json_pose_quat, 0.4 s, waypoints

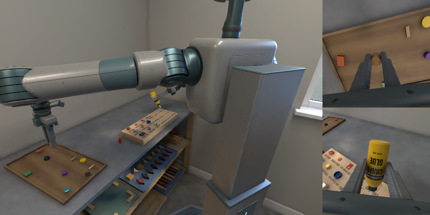R 691 6 161, 21 85 -49, 89 -38 -27, 42. L 456 698 95, 0 0 -100, -84 -54 0, 22. Base. Camera -415 515 614, 82 -41 -40, -44 -90 2
{"right": {"position": [0.691, 0.006, 0.161], "rotation": [0.371, -0.755, -0.418, -0.342], "gripper": 0.042}, "left": {"position": [0.456, 0.698, 0.095], "rotation": [0.001, -0.878, 0.479, 0.001], "gripper": 0.022}, "base": [0.000, 0.000, 0.000]}

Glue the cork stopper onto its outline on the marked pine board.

{"right": {"position": [0.693, 0.002, 0.161], "rotation": [0.370, -0.755, -0.417, -0.343], "gripper": 0.038}, "left": {"position": [0.495, 0.519, 0.092], "rotation": [-0.002, -0.878, 0.479, -0.001], "gripper": 0.017}}
